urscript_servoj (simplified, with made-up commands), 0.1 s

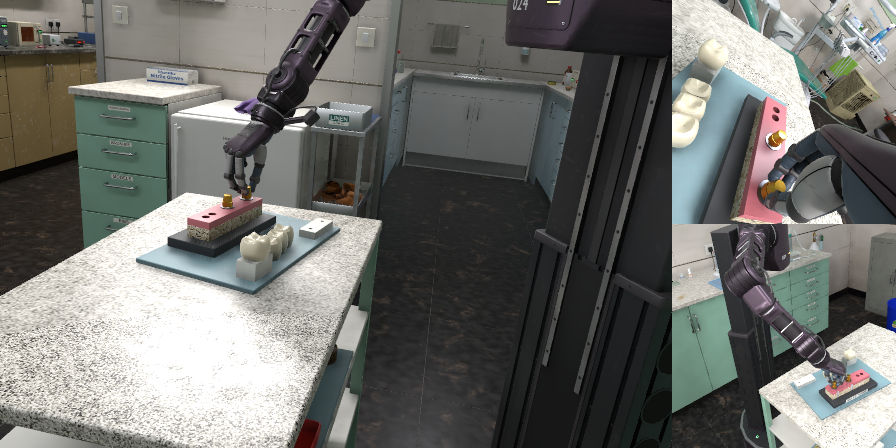R joints 80 73 -135 93 -19 1 99, 397 -363 80, -2 -1 -100, 89 45 -2, 7, tips 12 29 105, 21 48 106, 5 50 105, -8 35 47, -18 35 43. Torso joints 862. Base. Camera 576 609 360, -32 -89 -32, -95 32 8
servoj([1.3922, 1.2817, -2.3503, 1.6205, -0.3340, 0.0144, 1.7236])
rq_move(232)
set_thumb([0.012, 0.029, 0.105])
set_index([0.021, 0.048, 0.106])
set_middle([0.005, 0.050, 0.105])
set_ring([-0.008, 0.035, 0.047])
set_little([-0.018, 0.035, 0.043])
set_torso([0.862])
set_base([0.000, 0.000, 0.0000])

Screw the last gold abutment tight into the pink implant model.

servoj([1.3140, 1.2895, -2.2657, 1.8007, 0.0410, -0.4804, 1.7549])
rq_move(255)
set_thumb([0.016, 0.047, 0.098])
set_index([0.019, 0.039, 0.103])
set_middle([0.005, 0.042, 0.102])
set_ring([-0.009, 0.034, 0.048])
set_base([0.000, 0.000, -0.0001])
